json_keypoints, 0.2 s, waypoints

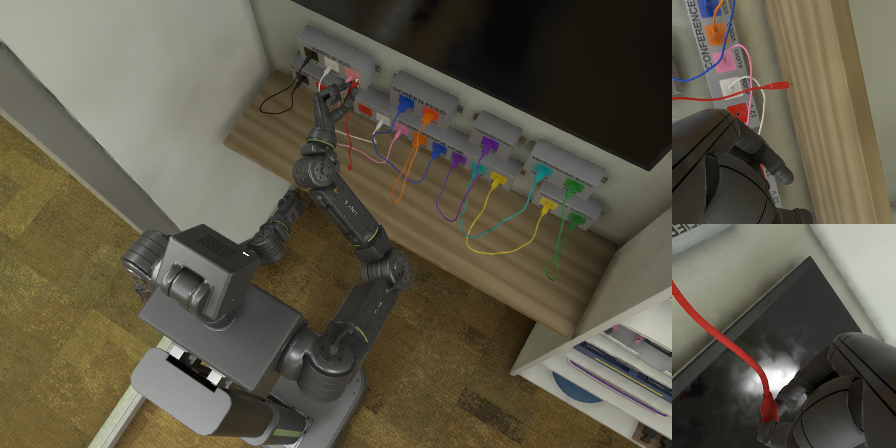R 593 53 1375, 92 -34 17, 34 94 0, 1, tips 14 29 104, 14 48 106, 6 38 53, -8 36 47, -18 35 43. L 418 170 971, 43 70 -57, -85 53 0, 12, tips 12 -22 105, 13 -57 106, 5 -37 62, -8 -34 56, -18 -33 50. Base. Camera 18 -366 2504, 25 24 -94, 53 -85 -7
{"right": {"points": [482.2, 93.7, 1354.4, 589.5, 43.1, 1375.2, 596.7, 62.8, 1375.3], "thumb": [13.7, 29.4, 104.4], "index": [14.1, 48.0, 105.9], "middle": [5.5, 38.1, 52.7], "ring": [-8.1, 36.3, 46.6], "little": [-18.3, 34.9, 42.9]}, "left": {"points": [365.6, 85.9, 1039.2, 404.0, 178.0, 970.6, 431.2, 161.1, 970.6], "thumb": [11.9, -22.0, 105.0], "index": [12.6, -56.7, 105.6], "middle": [5.2, -36.7, 62.5], "ring": [-8.2, -33.7, 55.7], "little": [-17.6, -32.8, 50.0]}, "base": [0.0, 0.0, 0.000]}

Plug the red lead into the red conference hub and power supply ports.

{"right": {"points": [495.1, 94.8, 1354.4, 602.7, 45.0, 1375.1, 609.6, 63.8, 1375.1], "thumb": [14.9, 44.6, 99.1], "index": [16.0, 32.2, 99.7], "middle": [5.5, 37.6, 53.0], "ring": [-8.2, 36.0, 46.7], "little": [-17.9, 34.4, 43.7]}, "left": {"points": [365.7, 85.7, 1039.3, 404.1, 177.8, 970.7, 431.4, 160.8, 970.7], "thumb": [12.0, -22.0, 105.0], "index": [12.5, -56.4, 105.5], "middle": [5.2, -36.8, 61.9], "little": [-17.9, -33.3, 49.5]}, "base": [0.0, -0.1, 0.000]}
